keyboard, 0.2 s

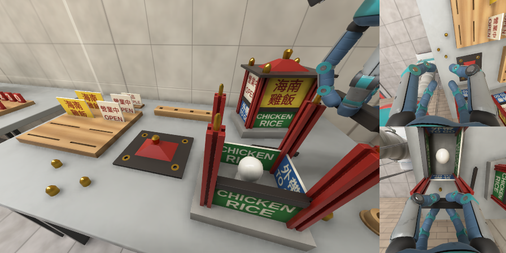R 199 65 141, 2 100 0, 85 -2 52, 21, tips 0 -17 123, 17 0 123, 0 18 122, -18 0 123. L -338 -11 196, 0 100 -1, -33 1 94, 36, tips 0 25 123, 25 0 123, 0 -25 123, -25 0 123. Base. Head 15 35. Camera 307, 0 57 82, 100 0 0

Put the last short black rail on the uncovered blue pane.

R> f5 x14 middle 0 0 1 ring 1 0 0 L> x1
